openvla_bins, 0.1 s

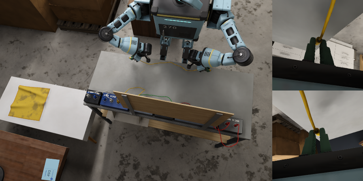R -30 -266 1591, -52 15 84, -36 86 -37, 11. L 538 -158 1476, 70 38 61, 13 -90 41, 12. Base. Camera 1441, -11 -35 -93

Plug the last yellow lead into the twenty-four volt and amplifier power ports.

129 135 115 120 139 131 0 115 132 119 124 115 127 0 128 128 128
